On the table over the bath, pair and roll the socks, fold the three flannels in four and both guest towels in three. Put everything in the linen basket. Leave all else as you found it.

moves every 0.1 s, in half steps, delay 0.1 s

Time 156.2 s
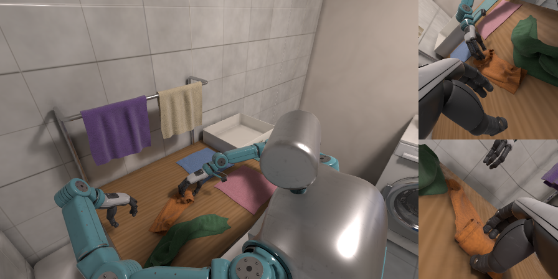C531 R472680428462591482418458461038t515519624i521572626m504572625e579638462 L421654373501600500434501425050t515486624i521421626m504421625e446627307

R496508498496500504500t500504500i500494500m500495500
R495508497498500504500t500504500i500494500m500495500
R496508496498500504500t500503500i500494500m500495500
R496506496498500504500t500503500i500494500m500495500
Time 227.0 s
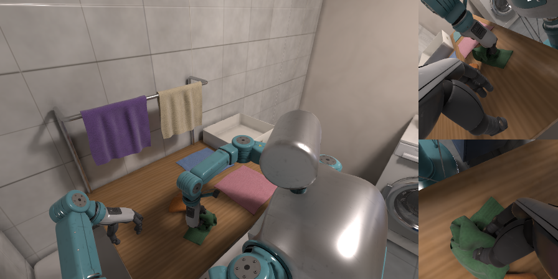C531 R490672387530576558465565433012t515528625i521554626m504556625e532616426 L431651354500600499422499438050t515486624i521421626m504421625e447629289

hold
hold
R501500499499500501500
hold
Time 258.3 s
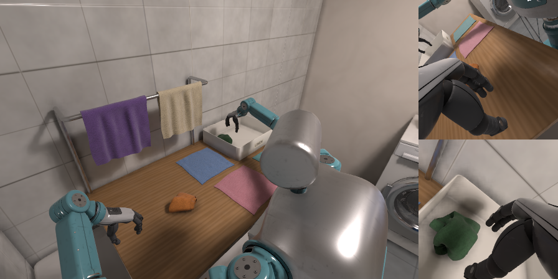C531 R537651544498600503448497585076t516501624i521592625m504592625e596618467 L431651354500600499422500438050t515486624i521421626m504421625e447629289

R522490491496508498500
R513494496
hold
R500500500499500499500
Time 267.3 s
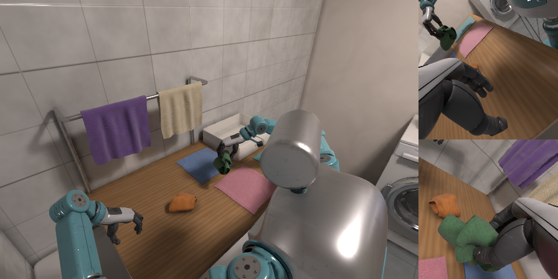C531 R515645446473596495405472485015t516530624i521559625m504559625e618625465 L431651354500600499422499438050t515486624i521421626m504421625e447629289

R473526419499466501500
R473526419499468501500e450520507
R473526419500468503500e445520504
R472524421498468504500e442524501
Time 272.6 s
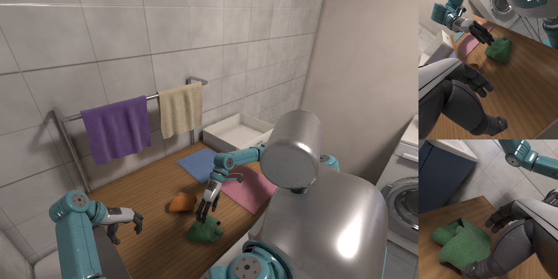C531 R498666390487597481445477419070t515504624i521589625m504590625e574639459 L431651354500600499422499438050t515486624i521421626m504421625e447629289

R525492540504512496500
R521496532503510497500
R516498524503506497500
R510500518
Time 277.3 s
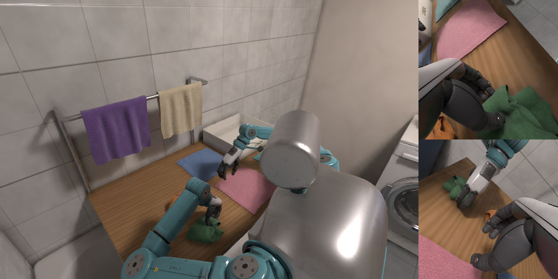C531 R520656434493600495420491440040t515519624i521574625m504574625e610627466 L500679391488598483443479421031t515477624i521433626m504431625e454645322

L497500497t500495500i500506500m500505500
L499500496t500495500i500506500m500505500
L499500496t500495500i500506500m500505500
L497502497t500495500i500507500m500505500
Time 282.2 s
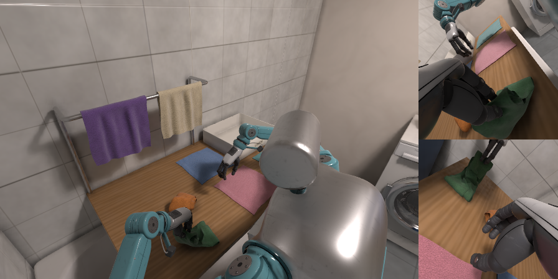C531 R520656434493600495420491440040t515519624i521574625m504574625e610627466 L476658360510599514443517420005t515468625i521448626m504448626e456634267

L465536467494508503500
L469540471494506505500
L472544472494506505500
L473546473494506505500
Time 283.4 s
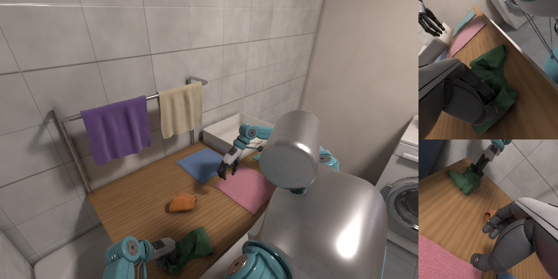C531 R520656434493600495420491440040t515519624i521574625m504574625e610627466 L463679347505600505434507425005t516468625i521448626m504448626e459634260

hold
Li499509497m501504498
L497500497t500492497i500503499m500498499
L496500496t499503499i500489501m500488500
L496500496t499510499i500486499m500482499
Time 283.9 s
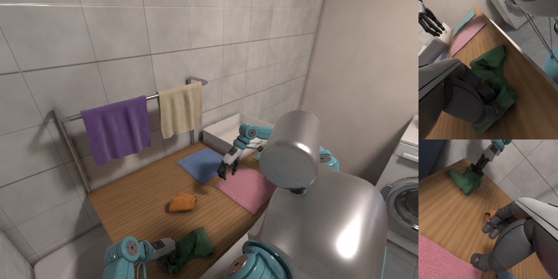C531 R520656434493600495420491440040t515519624i521574625m504574625e610627466 L462679347505600505434507425009t516468625i522445627m504443625e460634260

L496500496t499511500i499479500m500483500
L496498496i500485498m500491500
L495498494i500493499
L495498494i500500499
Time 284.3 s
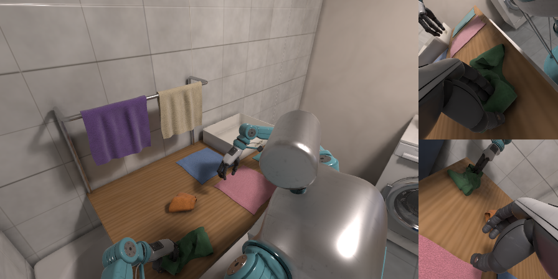C531 R520656434493600495420491440040t515519624i521574625m504574625e610627466 L462679346505600505434507425036t515479624i521427625m504428625e460633259

L496500496
L496500496
L496500496i500500501
L497498497
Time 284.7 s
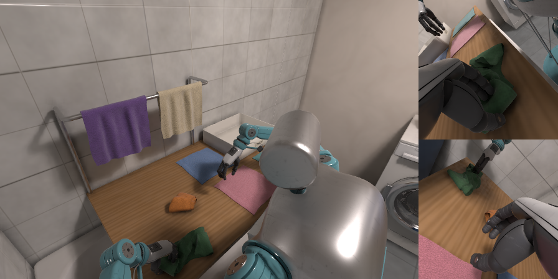C531 R520656434493600495420491440040t515519624i521574625m504574625e610627466 L461679345505600505434507425037t515479625i521427625m504428625e460632259

hold
hold
hold
L500490500
L499476499501500499500
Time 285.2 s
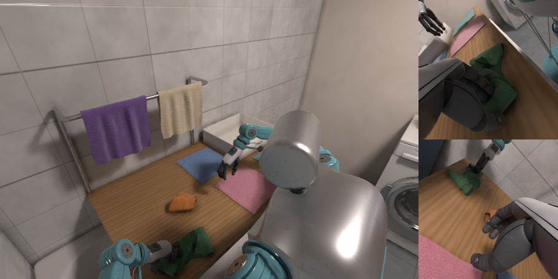C531 R520656434493600495420491440040t515519624i521574625m504574625e610627466 L461678345505600505434507425037t515479625i521427626m504428625e460632259

L497462497504500499500
L496454496504500496500e500476492
L496448496506500495500
L496450496506500495500
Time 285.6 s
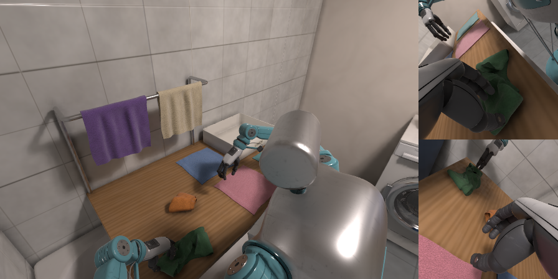C531 R520656434493600495420491440040t515519624i521574625m504574625e610627466 L460670344507599508434510425037t515479625i521427626m504428625e460628257

L497462497
L499476499501500499500
L499488499501500499500
hold
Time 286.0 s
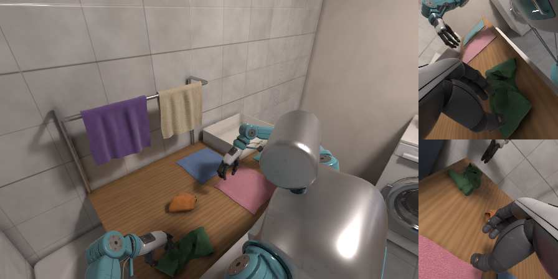C531 R520656434493600495420491440040t515519624i521574625m504574625e610627466 L460662344508599510435513426037t515479625i521427626m504428625e460626257

hold
hold
R486500499499496501500t500494500i500506500m500506500
R469500498497492503500t500488500i500512500m500512500
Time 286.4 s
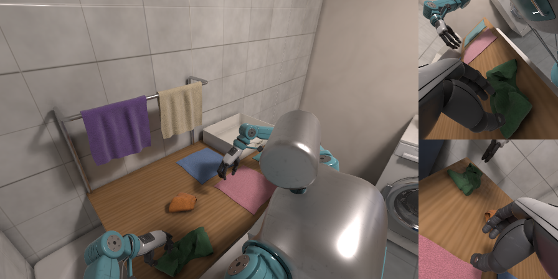C531 R520656434492600495420491440040t515519624i521575625m504575625e609627466 L460662343509599510435514426037t515479625i521427626m504428625e460626257

R452502495496486504500t500484500i500516500m500516500
R442502493494482505500t500482500i500517500m500517500
R434502489494480505500t500487500i500512500m500513500
R433504488494478505500
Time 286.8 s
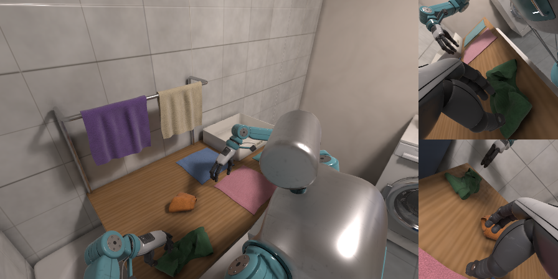C531 R509656433490599490428486432079t515500624i521594625m504594625e595630466 L460662343509599510435513426037t515479625i521427626m504428625e460626257

R432504483495478507500
R432506483494478508500
R432508481493478507500e425506479
R435512478494478505500
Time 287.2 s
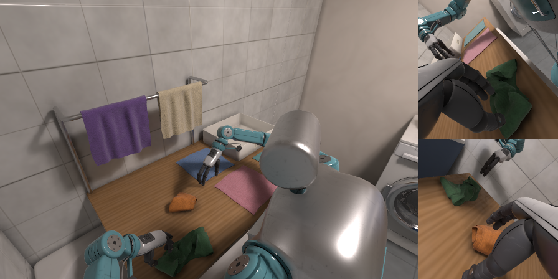C531 R494658429488598483441479422088t515495624i521598625m504599625e578633463 L460662343509599510434513426037t515479625i521427626m504428625e460626257

R436514477494480505500
R436520477494480505500
R439528477496480504500
R443534476494478503500
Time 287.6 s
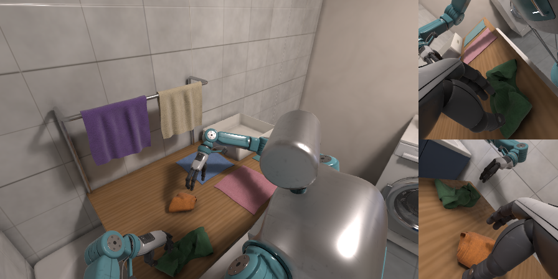C531 R481661424488596476455473415088t515495624i521598625m504599625e561635455 L460662343509599510434513426037t515479625i521427626m504428625e460626257

R456544478494480503500
R469554480496484504500
R484558485497490503500
R493552490
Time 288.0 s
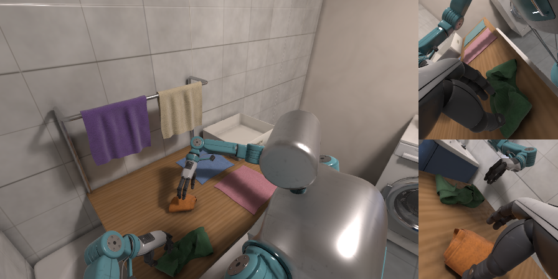C531 R472671419490595470468469411088t515495624i521598625m504599625e550638445 L459662343509599510434513426037t515479625i521427626m504428625e460626257

R497540494
R500530497
hold
R500506500
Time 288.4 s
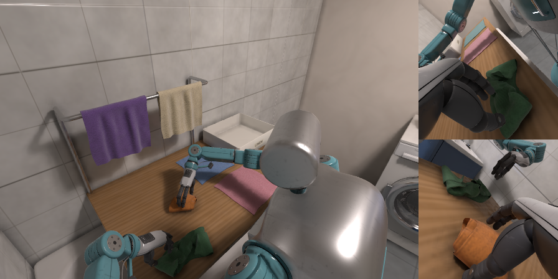C531 R472679418490595470469469410088t515495624i521598625m504599625e550641443 L460662343509599510434514426037t515479625i521427626m504428625e460626257

hold
R500502500
Rt500504500i500497500m500497500
Rt500506500i500495500m500495500
Rt500506500i500495500m500495500
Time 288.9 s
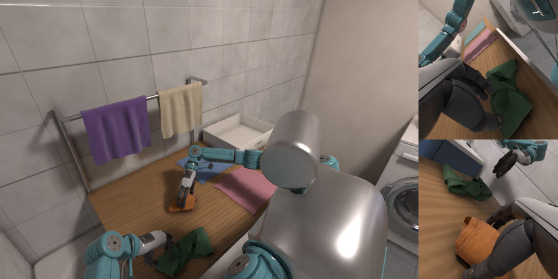C531 R472679418490595471469469410082t516499624i521595625m504596625e550641443 L460662343509599510435514426037t515479625i521427626m504428625e460626257

R500502500t500506500i500495500m500495500
R500502500500500500500t500506500i500495500m500495500
Rt499506500i500495500m500495500
R499502499t499506500i500495500m500495500
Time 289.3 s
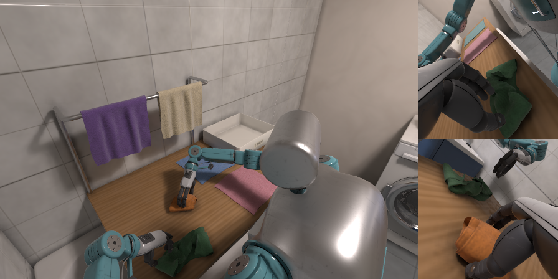C531 R472680418490595471469469410068t515506624i521589625m504590625e550641443 L459662343509599510435514426037t515479625i521427626m504428625e460626257

Rt500505500i500495500m500495500
Rt500505500i500495500m500495500
R501502499t500505500i500495500m500495500
Rt500504500i500495500m500495500
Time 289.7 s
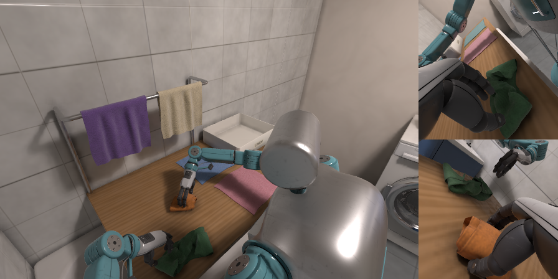C531 R472680418490595471469469410057t515511624i521583625m504584625e550641443 L459662343509599510435514426037t515479625i521427626m504428625e460626257

R500502500t500504500i500495500m500495500
Rt500504500i500495500m500495500
R499500499503500500500t500504500i500495500m500495500
Rt500504500i500495500m500495500
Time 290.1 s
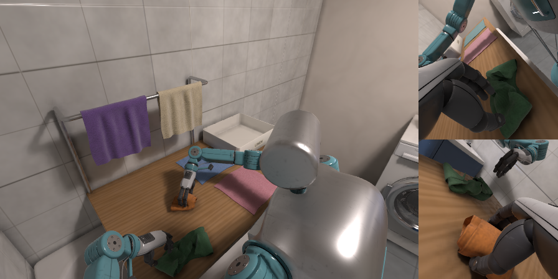C531 R471680418490595471469470410047t515515624i521577625m504578625e550641443 L459662343509599510435514426037t515479625i521427626m504428625e460626257

R500502500t500504500i500495500m500495500
Rt500504500i500495500m500495500
R500502500t500504500i500495500m500495500
Rt500504500i500495500m500495500
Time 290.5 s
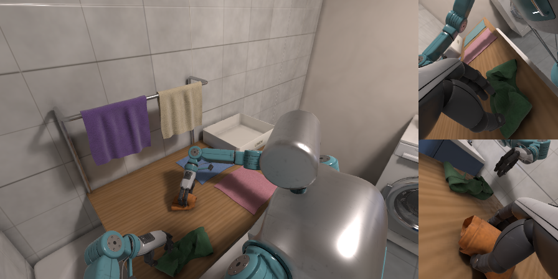C531 R471681418490595472469470410038t515519624i521571626m504573626e550641443 L459662343509599510435514426037t515479625i521427626m504428625e460626257

R499502499t500504500i500494500m500494500
Rt500504500i500494500m500494500
R500504500t500505500i500494500m500494500
Rt500505500i500493499m500493499
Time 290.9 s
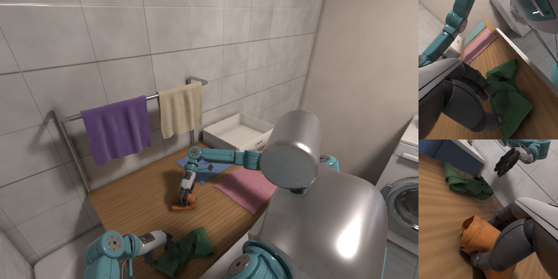C531 R471681417490595472469470410030t515521625i521566626m504568626e550641443 L460662343509599510435514426037t515479625i521427626m504428625e460626257

R500504500t500506500i500493499m500493499
Rt500506500i500493500m500493499
Rt500502499m501493499
R500504500501500499500i500492499m501498499
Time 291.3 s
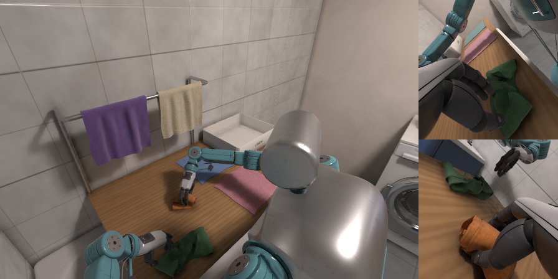C531 R471681417490595472469470410025t516523625i522561627m504564626e550641443 L460662343509599510435514426037t515479625i521427626m504428625e460626257

Ri500490499
Ri500493499m500498499
Rt500507499i499494498m500496499
Rt500510499i499493497m500495499
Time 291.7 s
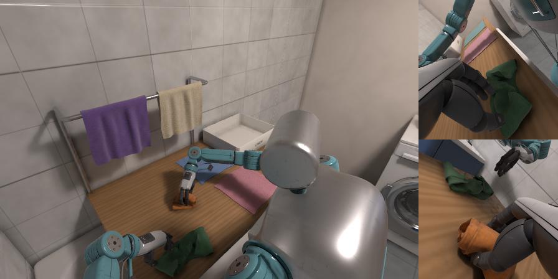C531 R471681417490596472469470410024t515521624i522557627m504563626e550641443 L460662343509599510435514426037t515479625i521427626m504428625e460626257

Ri499494497
Rm500496499
Rt500509499i499494498m500495499
hold
Ri499493498
Rt500509498i500492497m500495498
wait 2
Ri499492498
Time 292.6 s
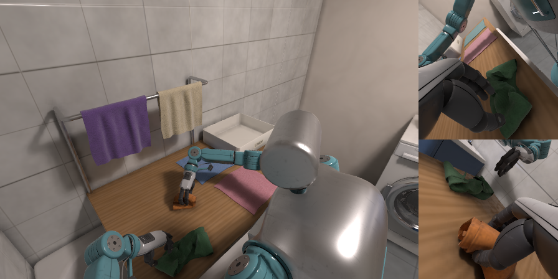C531 R471681417490596472469470410019t515525625i522557626m504561626e550641443 L460662343509599510435514426037t515479625i521427626m504428625e460626257

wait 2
R504488502500504500500e509492513
R507470505500506500500e519488524
R509450508500508500500
R512438508500512500500m500496499
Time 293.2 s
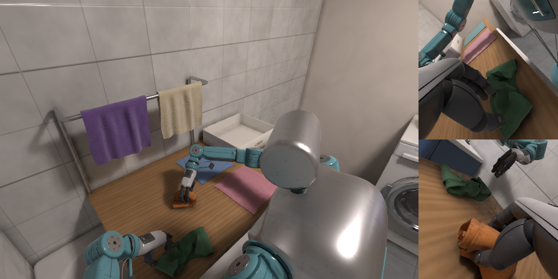C531 R473675418489596473465471411019t515525624i521556626m504560626e553639447 L460662343509599510435514426037t515479625i521427626m504428625e460626257

R518430511500516500500
R525434516499520499500
R526442520499526499500
R529452520500532500500e561482542
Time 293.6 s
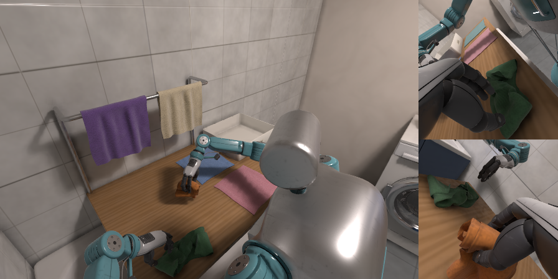C531 R477661421486596475452471417018t514525624i521556626m504560626e562636455 L459662343509599510435514426037t515479625i521427626m504428625e460626257

R533460522500534500500
R535464525500532500500
R537464526499532501500
R538466528497534500500
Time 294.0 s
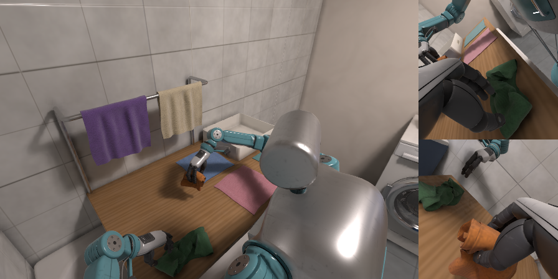C531 R484653426480596480433471432018t513525624i521556626m504560626e576632462 L459662343509599510435514426037t515479625i521427626m504428625e460626257

R541470531499534499500
R541472533499532499500
R542476535500532500500
R543478536500534500500m500496499
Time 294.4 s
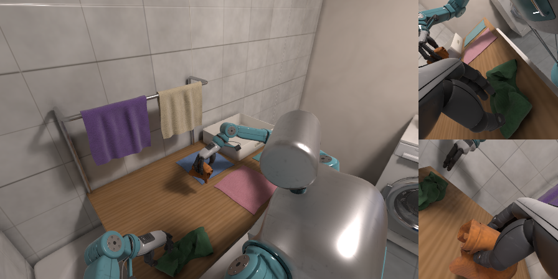C531 R493647434475596485418471451018t513525624i521556626m504560626e591628466 L459662343509599510435514426037t515479625i521427626m504428625e460626257

R542480538500534497500e565474509
R540482539500534497500t503509499i499493498
R540486542501534499500
R541486546500534500500t503510498i499492497m500496498
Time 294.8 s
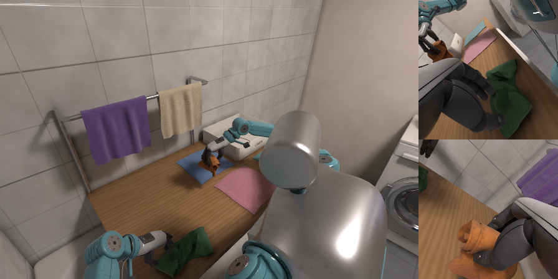C531 R502643442473596492408472473018t513524625i521555626m504559626e604624467 L459662343509599510435514426037t515479625i521427626m504428625e460626257

R541488555500532500500t503511498m500495498
R539490562500532500500
R536492567500532500500i500493498
R531490571500530500500
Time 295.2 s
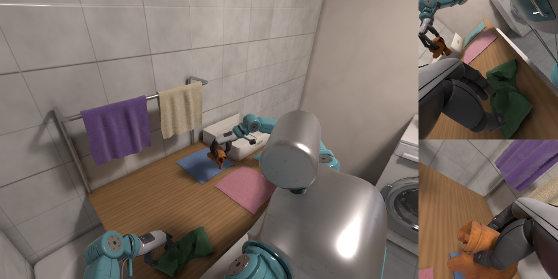C531 R510641455472596499404472496017t512525625i521555626m504558626e616621466 L459662343509599510435514426037t515479625i521427626m504428625e460626257

R527492572501528499500
R524492572501526499500
R521494575500526500500
R521494575500526500500e517490495
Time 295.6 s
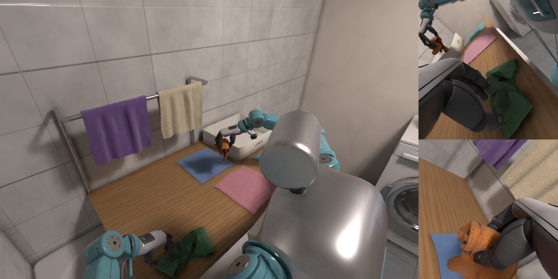C531 R516639471473596504405472515017t512525625i522554626m504558626e621620465 L459662343509599510435514426037t515479625i521427626m504428625e460626257

R519494575500526500500e513490496
R517494576500526500500
R516498577500526500500
R514498576501528499500
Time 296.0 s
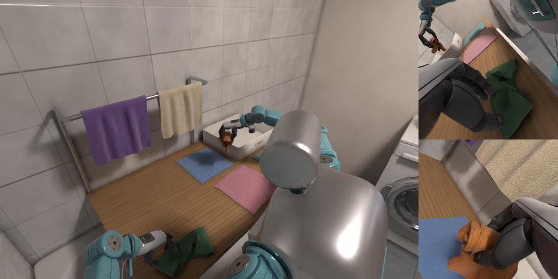C531 R520638488474596509410472533017t512525625i522554626m504558626e623619464 L459662343509599510435514426037t515479625i521427626m504428625e460626257

R514498576501528499500
R513496577500528500500
R511498576500524500500
R509500576501520501500
